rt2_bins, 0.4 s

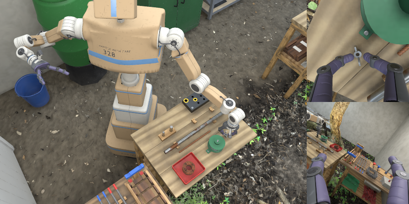R 306 -294 448, 48 87 -7, 80 -41 43, 126, tips 0 -74 146, 0 74 147. L 274 663 28, 0 -1 -100, -7 -100 1, 19, tips 0 19 144, 0 -16 143. Base. Camera 999 346 1500, -51 -10 -85, -17 99 -1

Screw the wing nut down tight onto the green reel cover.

0 128 128 128 128 128 128 0 128 128 128 128 128 128 128 128 120 128 128 128 175 128 128 128 128 128 128 128 128 128
